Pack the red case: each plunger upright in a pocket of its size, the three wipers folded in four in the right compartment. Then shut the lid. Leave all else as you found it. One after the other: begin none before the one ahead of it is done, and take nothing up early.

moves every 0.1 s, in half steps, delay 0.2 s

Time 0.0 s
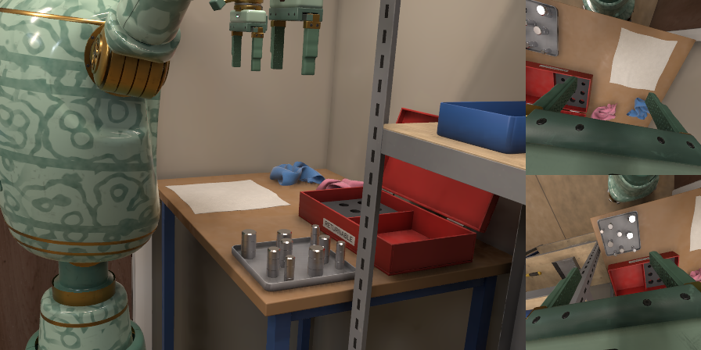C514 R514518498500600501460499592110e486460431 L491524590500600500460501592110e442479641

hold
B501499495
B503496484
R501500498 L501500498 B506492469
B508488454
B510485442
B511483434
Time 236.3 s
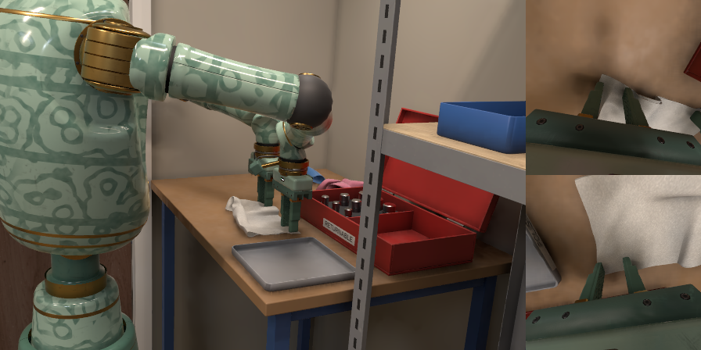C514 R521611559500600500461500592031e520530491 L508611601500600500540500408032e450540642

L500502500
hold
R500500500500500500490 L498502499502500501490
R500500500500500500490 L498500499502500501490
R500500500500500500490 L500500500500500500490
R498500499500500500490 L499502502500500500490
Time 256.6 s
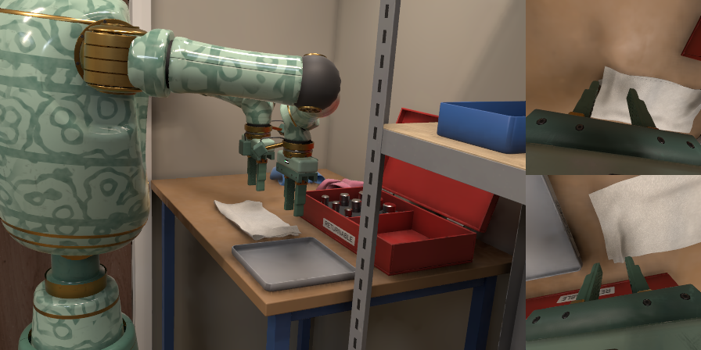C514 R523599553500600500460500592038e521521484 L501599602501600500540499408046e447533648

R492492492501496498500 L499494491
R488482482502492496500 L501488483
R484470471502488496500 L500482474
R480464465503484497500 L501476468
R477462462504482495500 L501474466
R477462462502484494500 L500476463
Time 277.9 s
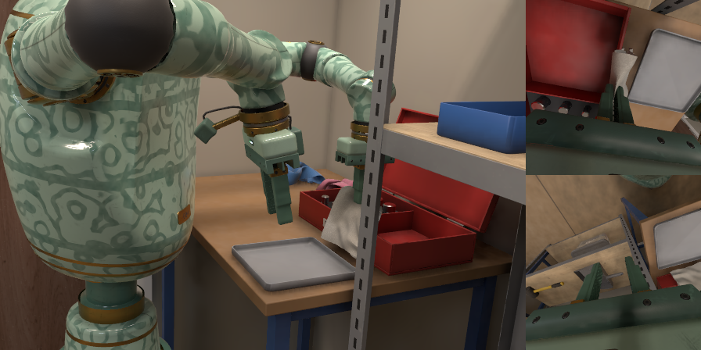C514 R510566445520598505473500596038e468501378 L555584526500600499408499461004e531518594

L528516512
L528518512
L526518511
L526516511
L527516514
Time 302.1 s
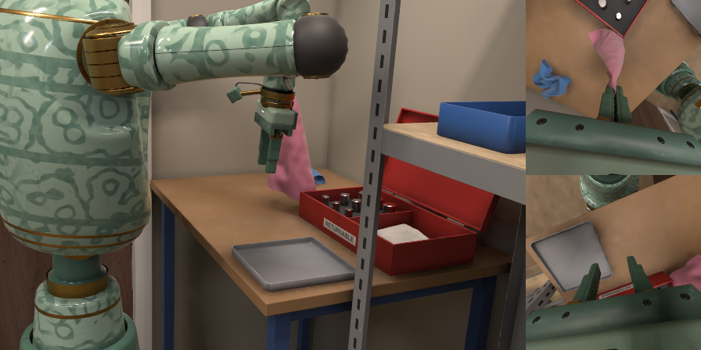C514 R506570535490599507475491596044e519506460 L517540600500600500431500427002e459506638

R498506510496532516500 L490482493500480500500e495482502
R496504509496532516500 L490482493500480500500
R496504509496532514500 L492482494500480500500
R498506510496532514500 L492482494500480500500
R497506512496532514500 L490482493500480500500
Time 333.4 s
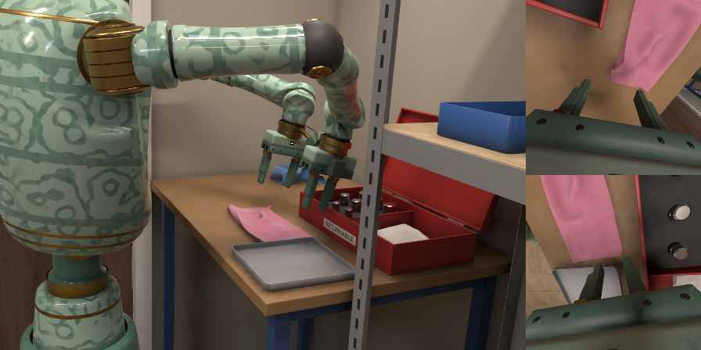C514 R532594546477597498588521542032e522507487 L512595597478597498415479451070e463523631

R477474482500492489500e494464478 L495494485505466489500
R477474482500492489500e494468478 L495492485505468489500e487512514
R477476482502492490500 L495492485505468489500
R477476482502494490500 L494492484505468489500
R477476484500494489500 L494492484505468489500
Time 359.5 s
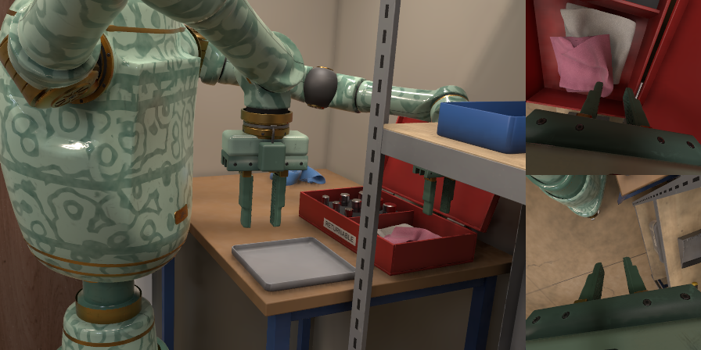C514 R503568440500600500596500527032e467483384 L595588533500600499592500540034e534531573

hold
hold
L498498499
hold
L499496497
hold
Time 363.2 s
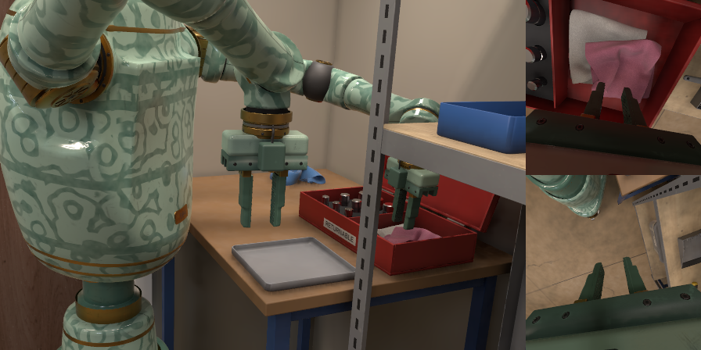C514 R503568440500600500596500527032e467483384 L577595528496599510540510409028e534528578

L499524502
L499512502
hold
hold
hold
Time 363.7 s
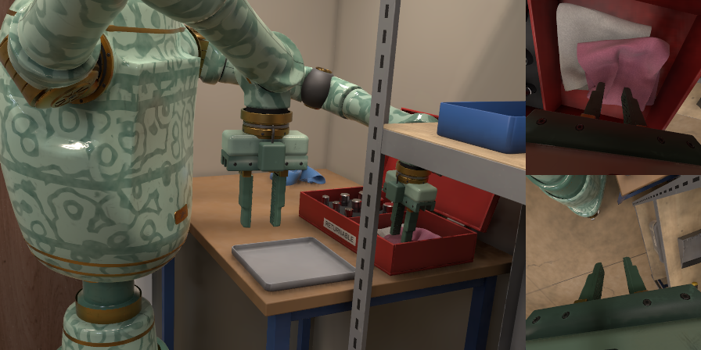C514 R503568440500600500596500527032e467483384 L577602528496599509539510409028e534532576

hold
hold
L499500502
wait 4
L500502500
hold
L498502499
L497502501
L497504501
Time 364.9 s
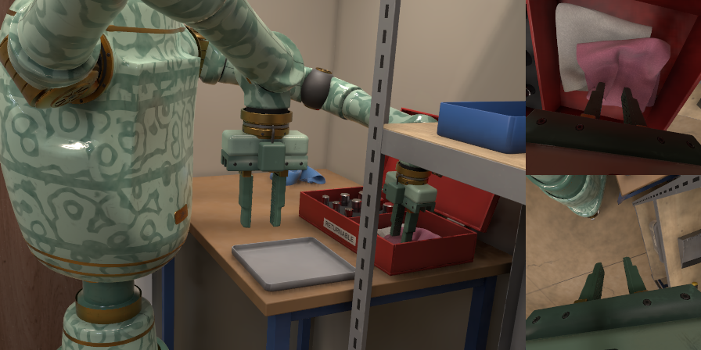C514 R503568440500600500596500527032e467483384 L577603528496599509540510409028e533533576

hold
L500502500
L500502500
L499502502
L499502502
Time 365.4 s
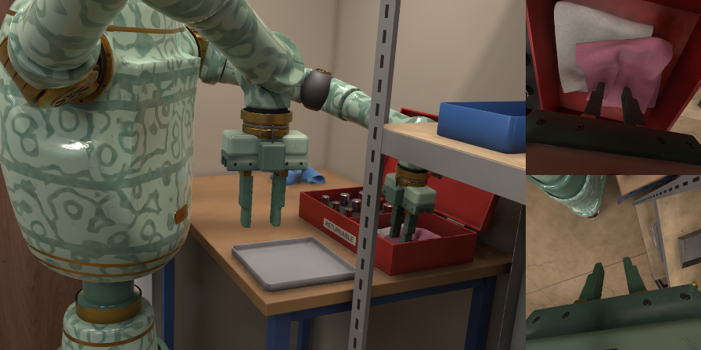C514 R503568440500600500596500527032e467483384 L577604528496599509540510409028e533533576

hold
hold
hold
L500502500
L500506500
L498508499
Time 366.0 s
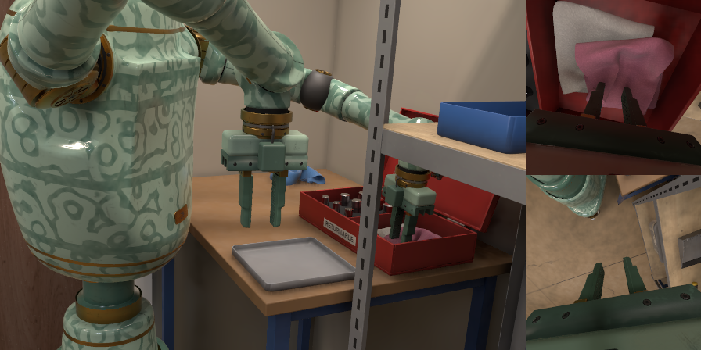C514 R503568440500600500596500527032e467483384 L577604528496599509540510409028e533534576

L498508499
L499508502
hold
L498502499
L498502499
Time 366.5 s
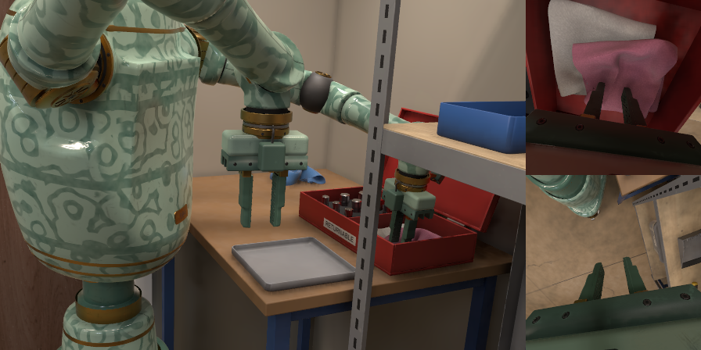C514 R503568440500600500596500527032e467483384 L577606528496599509540510409028e533535576

L500502500500502500500
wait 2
L497500501
hold
L499502502
L500502500
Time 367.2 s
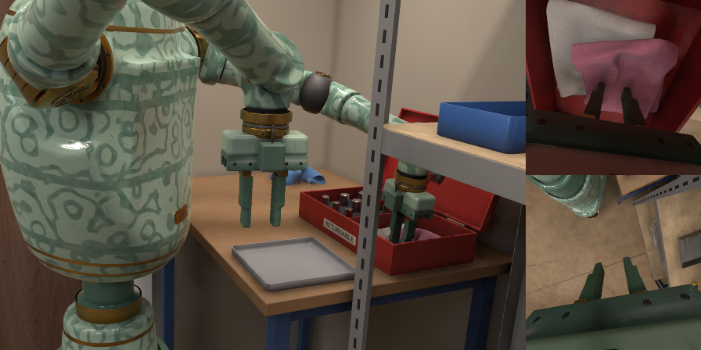C514 R503568440500600500596500527032e467483384 L577607528496599509539510408028e533535576

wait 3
L497500503500500500507
L495500507500500500515
L496502509
L495502511500500500508
L495502511
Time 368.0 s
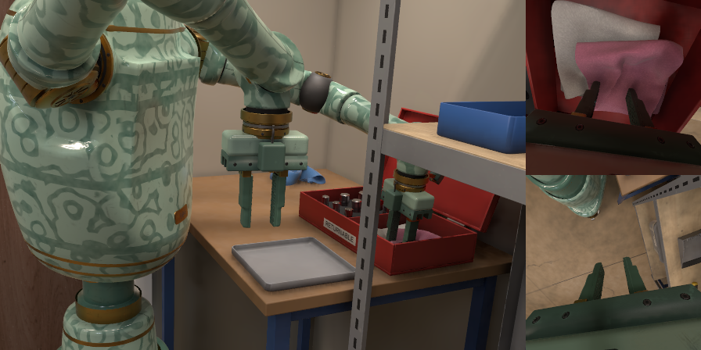C514 R503568440500600500596500527032e467483384 L577607529496600509539510408043e533535577

L496502509502500501497
hold
L498500504
L499488502
L499472502
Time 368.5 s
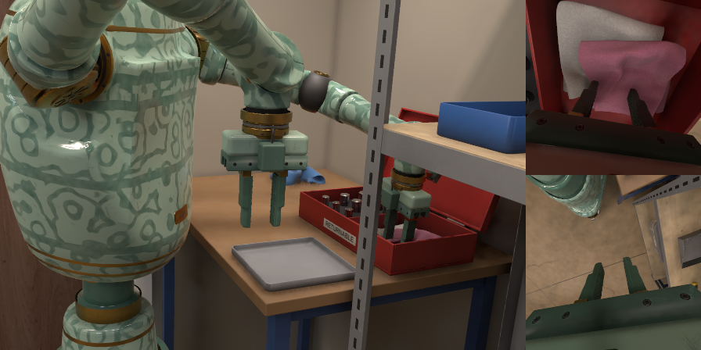C514 R503568440500600500596500527032e467483384 L576607531497599509539510408048e532535579

L499450502
L500440500500500500503
L500460500
L499486502
hold
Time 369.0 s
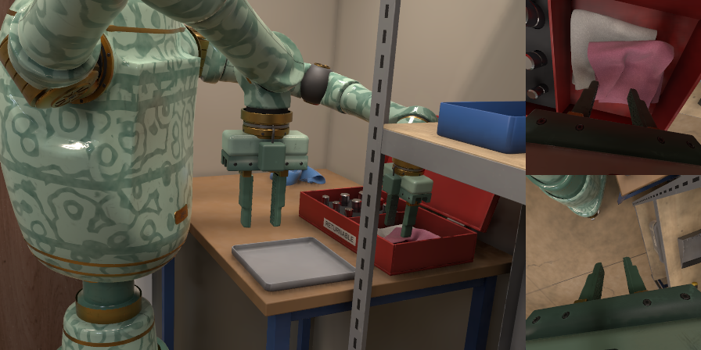C514 R503568440500600500596500527032e467483384 L576597531497599510539510408050e533529581

hold
hold
hold
L496484509496504498477
L492466523492512499500
L488450538488520497500
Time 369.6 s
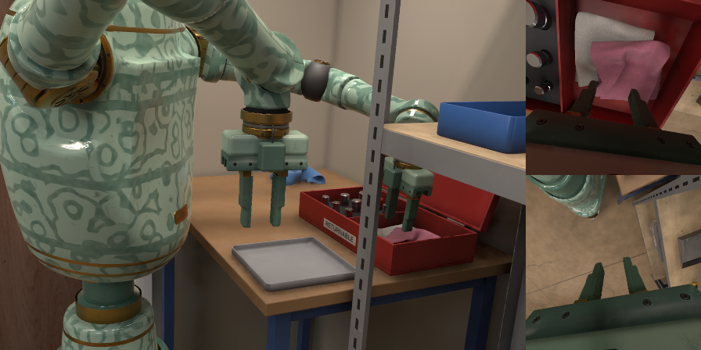C514 R503568440500600500596500527032e467483384 L576596531496599510539510408051e533528581

L483444551486526496500
L479454565490530498500
L474472576496532500500
L473488584499534502500
L473496590499536502500
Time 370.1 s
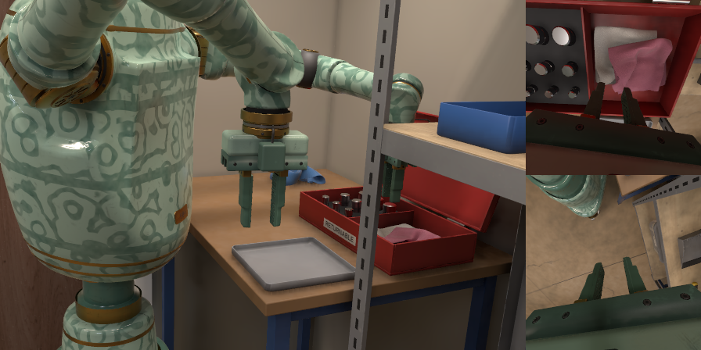C514 R503568440500600500596500527032e467483384 L572584542500600501520501402028e527523598

L473498590499536502500
L470498592500534500500
L471500590502534501500
L473500590501534503500
L473498590499534502500
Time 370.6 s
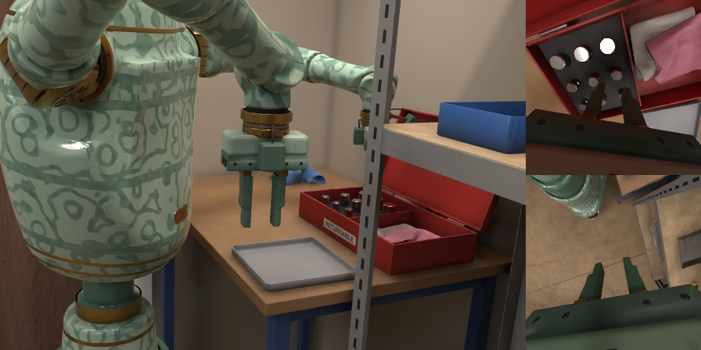C514 R503568440500600500596500527032e467483384 L565582564500600499490500400028e514519617

L470500592500534500500
L471500590502534501500
L473500590502536501500
L475502589500536500500
L477504586500534500500
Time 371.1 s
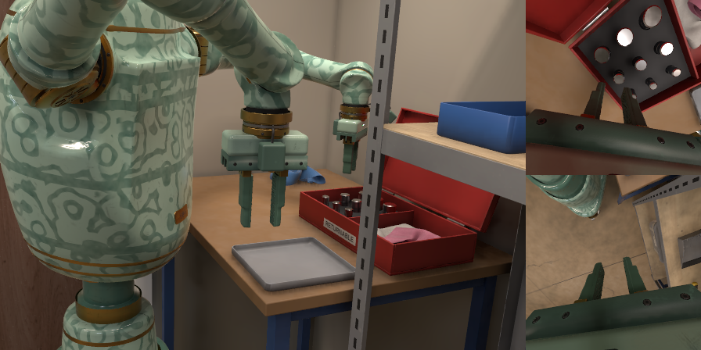C514 R503568440500600500596500527032e467483384 L557583591500600500456500410028e497517630

L480508583501534503500
L484512578501536503500
L489516578500536500500
L490516576500536500500
L490516576500536500500
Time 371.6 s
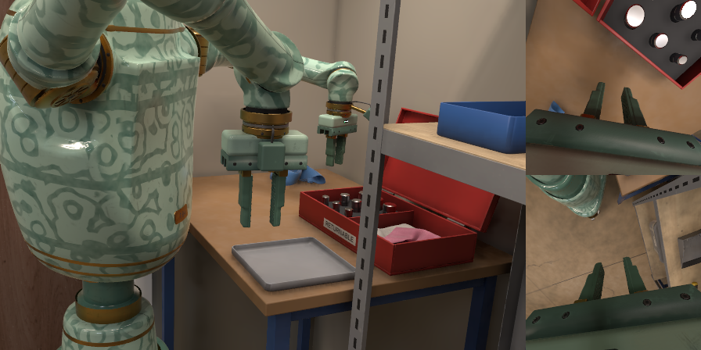C514 R503568440500600500596500527032e467483384 L551585614500600500429500430028e484516636

L490514576500536500500
L487516577502536501500
L488516575502536501500
L487516577500536500500
L489516578500536500500
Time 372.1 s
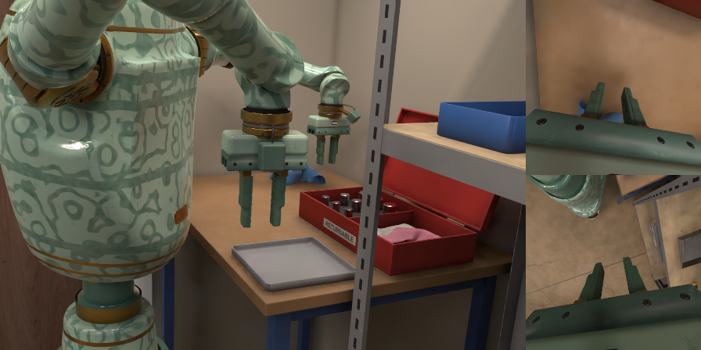C514 R503568440500600500596500527032e467483384 L549589634500600500410499457028e479516637

L488516575500536500500
L489514571501536498500
L492510560501528498500
L493508543502520501500
L497504523502512501500
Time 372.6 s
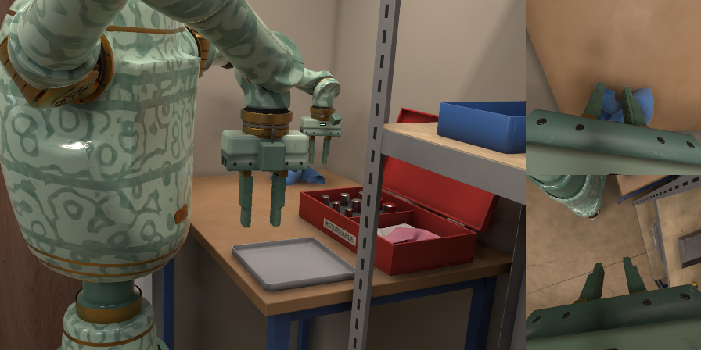C514 R503568440500600500596500527032e467483384 L546594655500600500401500490028e479516637

hold
hold
hold
hold
hold
L499500497
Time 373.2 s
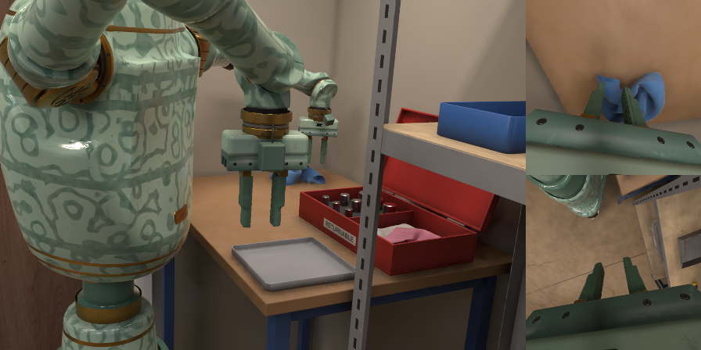C514 R503568440500600500596500527032e467483384 L545595661500600500400500500028e481517637

hold
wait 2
L501506503500500500503
L502514505
L504524506500502500500
L504528506500504500500
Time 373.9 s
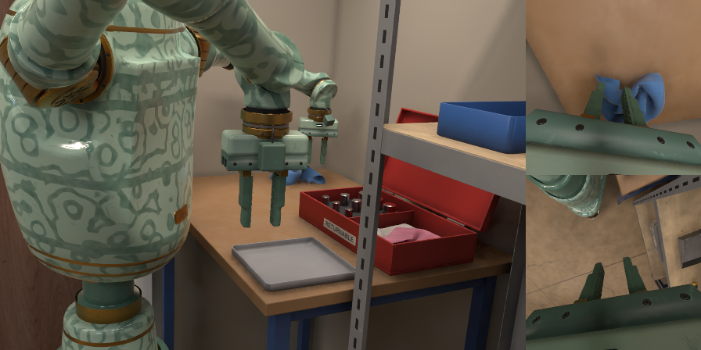C514 R503568440500600500596500527032e467483384 L545596661500600500400500500029e481517637

L503530508500504500500
L504532506498504499500
L502532505
L501530503
L499524502
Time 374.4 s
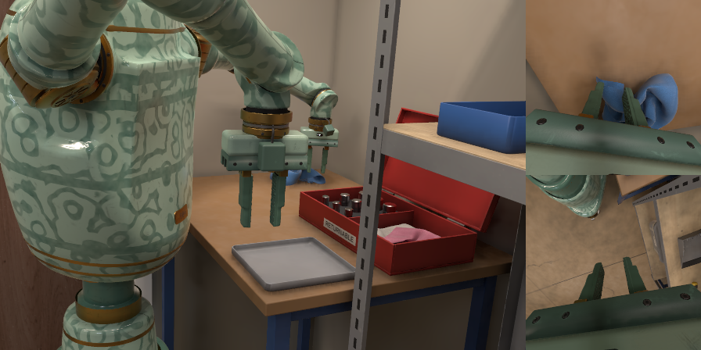C514 R503568440500600500596500527032e467483384 L546604663500600499400500502031e486520635

L500518500501500498497
L499510502503500499496
hold
L500498500500500500503
L500498500
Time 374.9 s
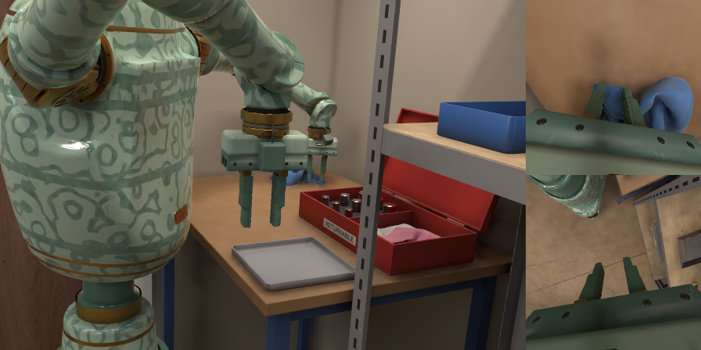C514 R503568440500600500596500527032e467483384 L546610663500600500400500503027e489522634

hold
hold
hold
L499494497500500500492
L497488497
L495484496500502500500
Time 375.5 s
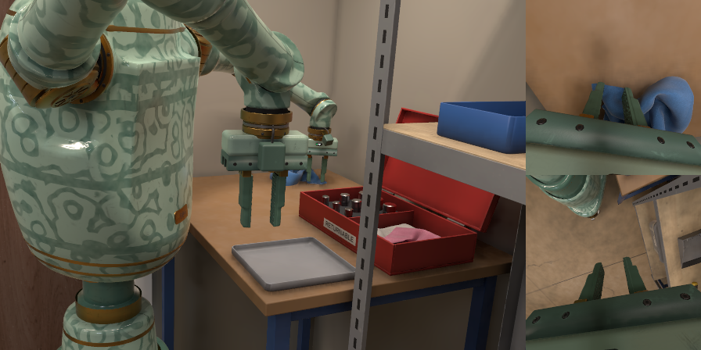C514 R503568440500600500596500527032e467483384 L546609663500600500400500503026e489522634

L495482491
L498488484
L498498480
L498510484
L499518491
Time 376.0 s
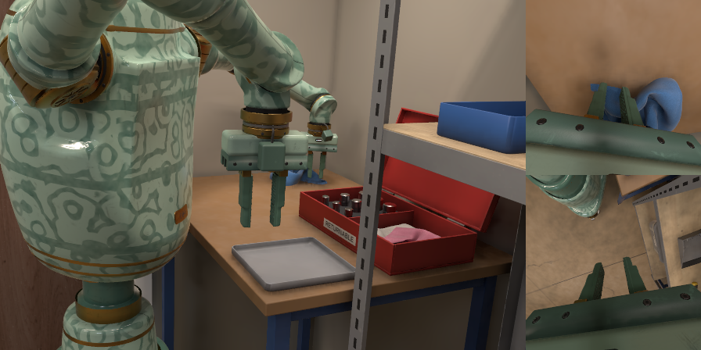C514 R503568440500600500596500527032e467483384 L546606660500600500400500504022e486520635

L500518496
L498512499
L497506501
hold
hold
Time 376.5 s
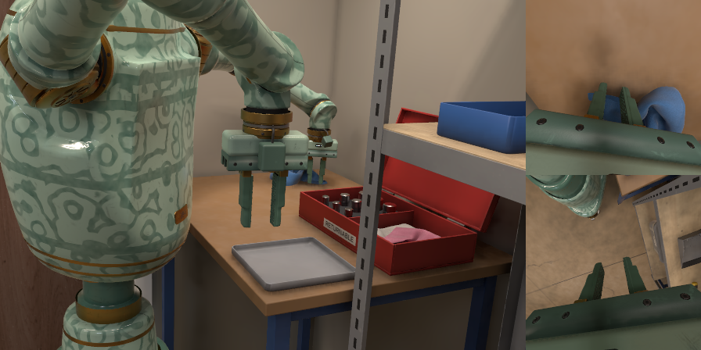C514 R503568440500600500596500527032e467483384 L546610659500600500400500504022e487521635

hold
L500502500
L500504500
L500504500
L500504500
L500506500
L498506499
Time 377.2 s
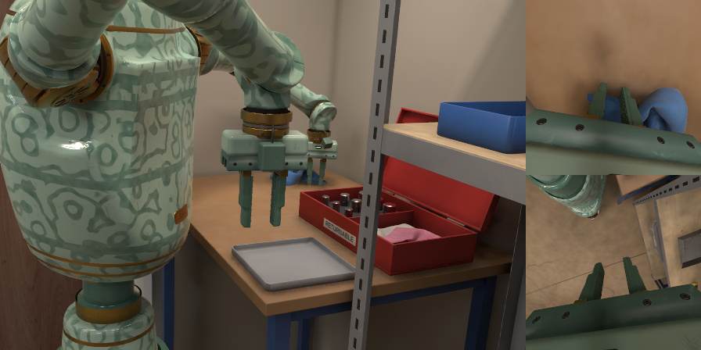C514 R503568440500600500596500527032e467483384 L546611659500600500400500503022e487521635

L498504499
L500500500
hold
hold
hold
hold
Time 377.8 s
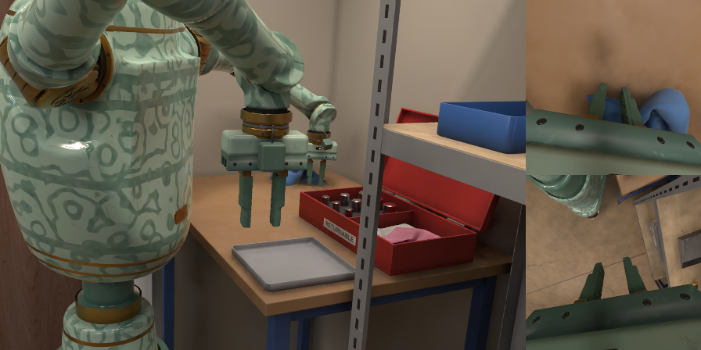C514 R503568440500600500596500527032e467483384 L546612659500600500400500504022e488521634

hold
L498494499
L498490499
L500492500
L500496500
L500498504
L500498511
L499500513
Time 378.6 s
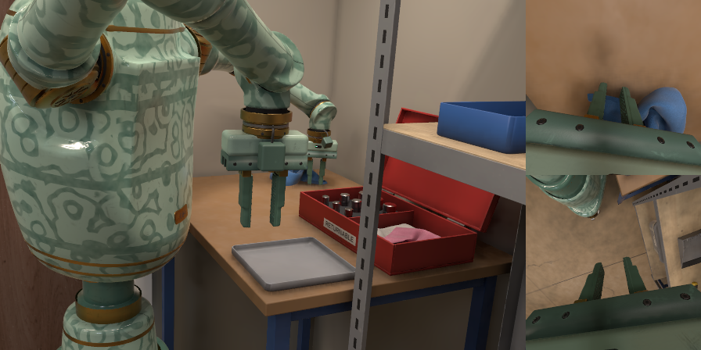C514 R503568440500600500596500527032e467483384 L546610659500600500400500504022e487521635

L500500511
L500500511
L499498513
hold
hold
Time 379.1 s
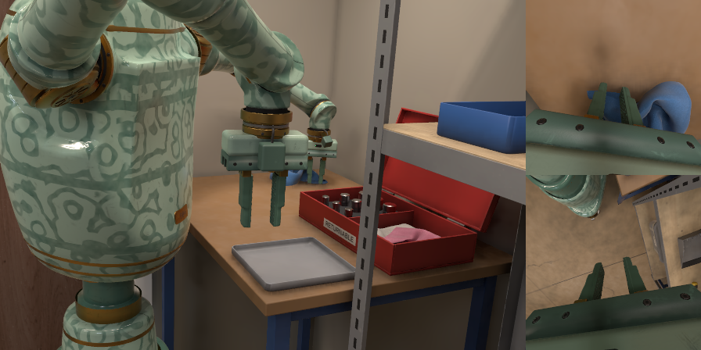C514 R503568440500600500596500527032e467483384 L546610662500600500400500504022e488522634

hold
hold
L499500502
L500504506
L500506506
hold
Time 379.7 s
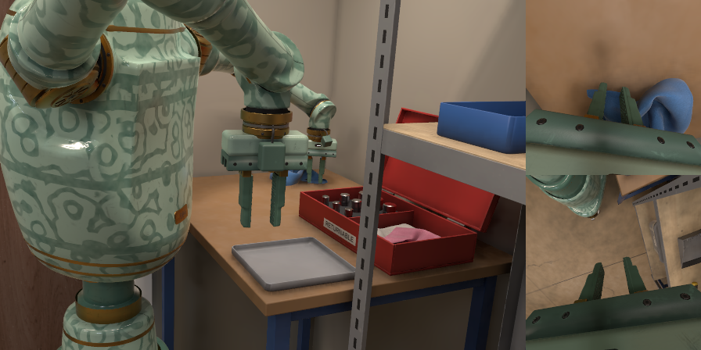C514 R503568440500600500596500527032e467483384 L546610663500600500400500504022e489522634

L500502500
L500504500
hold
L500504500
hold
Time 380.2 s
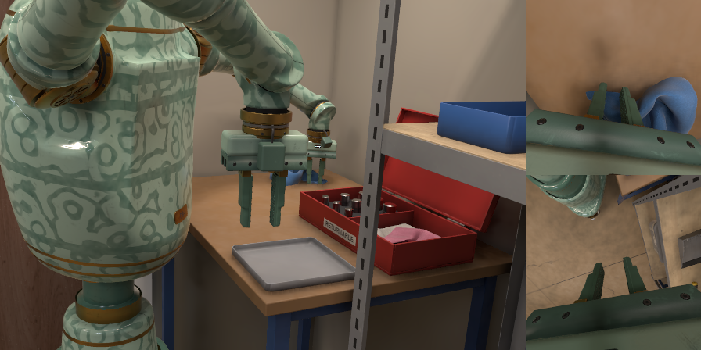C514 R503568440500600500596500527032e467483384 L546611664500600500400500503022e490523633

hold
L500504500500500500490
L500504500500500500490
L500502500500500500490
hold
L500504500
hold
L498502499498500499494
L498504499498500499494
hold
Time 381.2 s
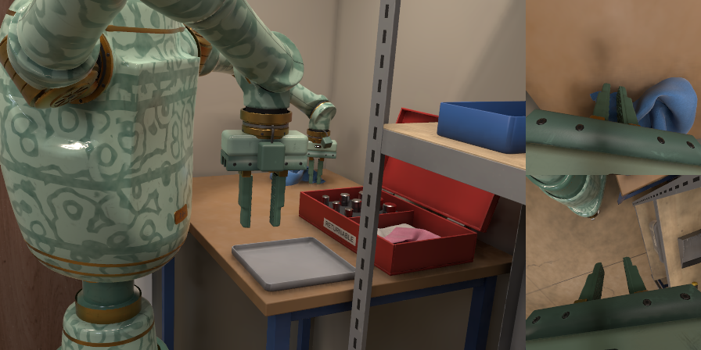C514 R503568440500600500596500527032e467483384 L546611664500600501400500503012e490523633

hold
L501502498
hold
L500504500500500500495
hold
hold
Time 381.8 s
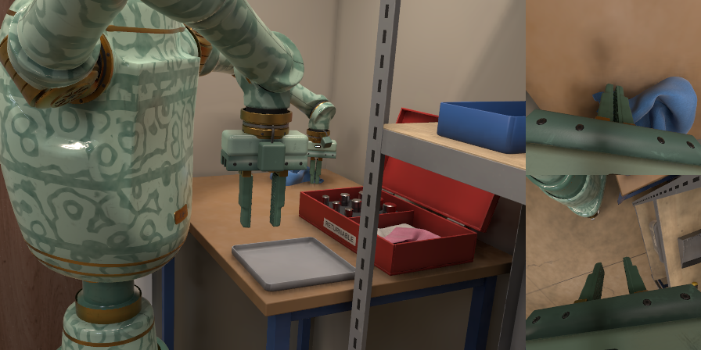C514 R503568440500600500596500527032e467483384 L546611664500600500400500503002e489523633

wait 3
L500496500
L499492497
L500486496
L498478495
L498474495499500502500
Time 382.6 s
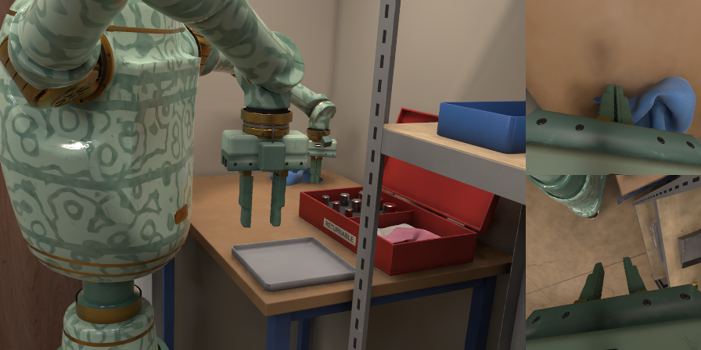C514 R503568440500600500596500527032e467483384 L546610663500600500400500503002e489522634

L500474496
L500474494
L498476495
L498480495
L500486496
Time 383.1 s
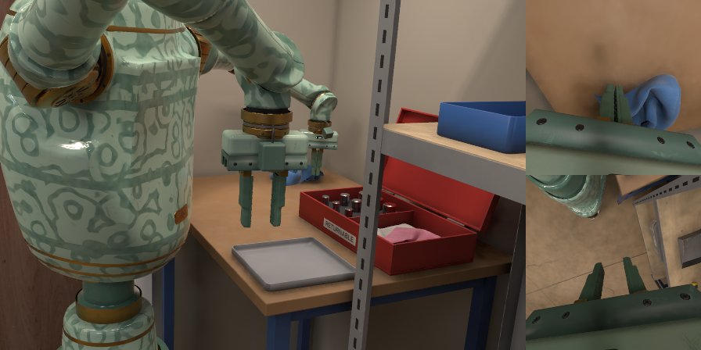C514 R503568440500600500596500527032e467483384 L546604662500600500400500503002e486520635

hold
L500498500
hold
hold
L499486497500498500500
L499474493500496500500
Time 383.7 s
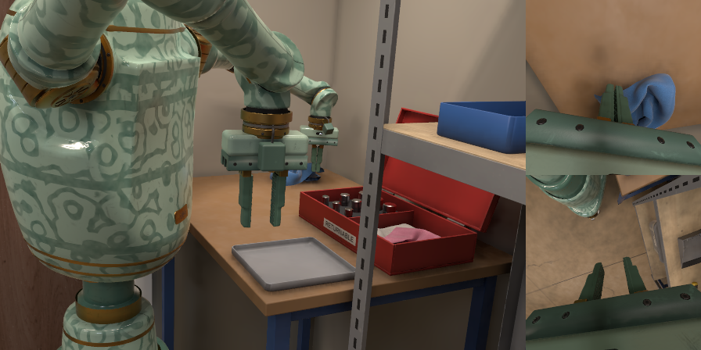C514 R503568440500600500596500527032e467483384 L546601661500600500400500503002e484519636

L496458490500492500500
L495448487500490500500
L494444484500490500500
L494444482500488500500
L495444481500488500500
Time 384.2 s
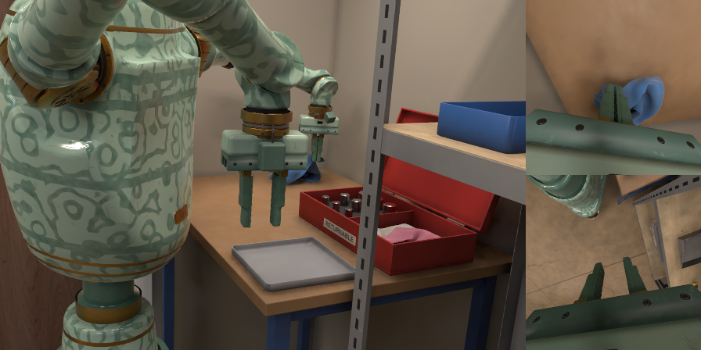C514 R503568440500600500596500527032e467483384 L545592659500600500400500497002e480516637

L494448478500488500500
L491450475500486500500
L491450470500484500500
L490452467498484499500
L491452466497484501500
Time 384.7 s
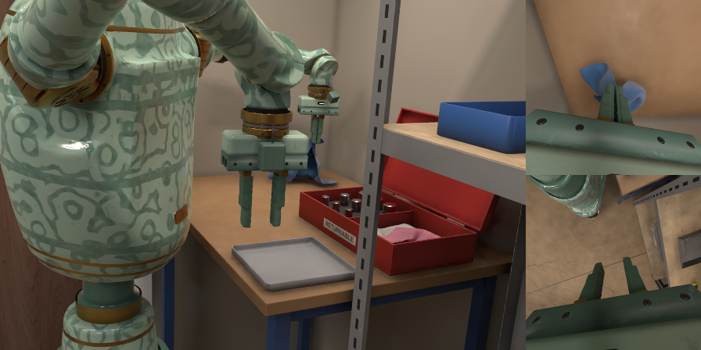C514 R503568440500600500596500527032e467483384 L543577653500600501401500485002e473513639

L490452467499484502500
L490452467500484500500e490502502
L491452466500484500500e488502502
L489454465500484500500
L487460464499484502500
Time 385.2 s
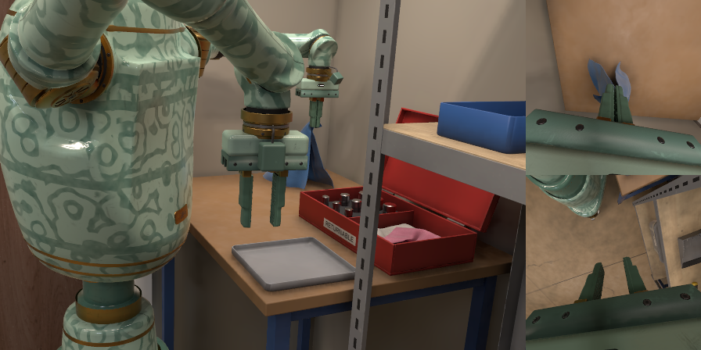C514 R503568440500600500596500527032e467483384 L540564644501600500405501470002e468511639

L486466461497484501500
L481474457500484500500
L476482453500484500500
L476486449498484499500
L474488448497484501500
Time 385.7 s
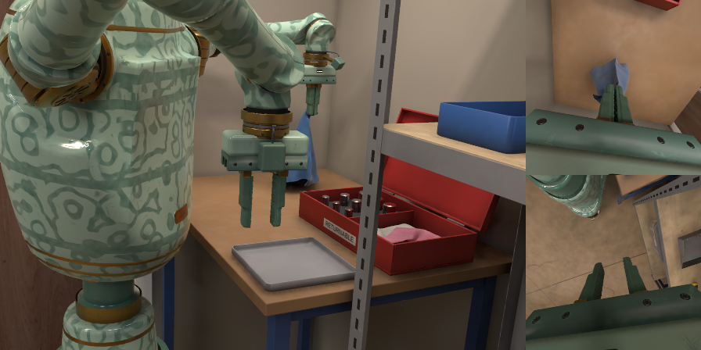C514 R503568440500600500596500527032e467483384 L536555633500600501410501456002e465510640

L474490448499484502500
L474492448500484500500
L474492448500484500500e496510500
L474490448497484501500
L474492448497484501500
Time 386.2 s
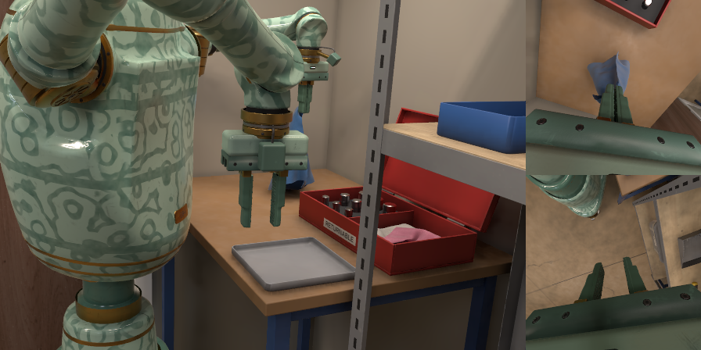C514 R503568440500600500596500527032e467483384 L529552619500600501418501443002e462509640

L475492450500486500500
L479492458500488500500
L485494468497490501500
L494498484
hold
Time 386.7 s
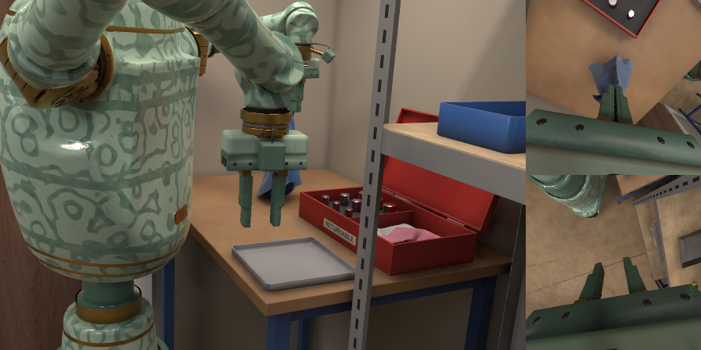C514 R503568440500600500596500527032e467483384 L523550606500600500426500432002e461511640

L498498499500500500500
L498498499
hold
hold
hold
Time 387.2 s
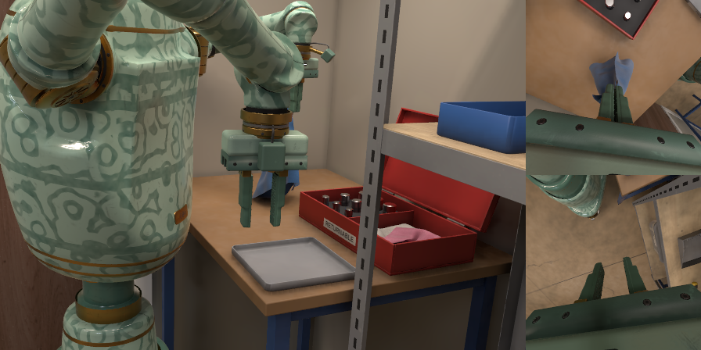C514 R503568440500600500596500527032e467483384 L522550605500600500427500432002e462511640

hold
hold
hold
hold
hold
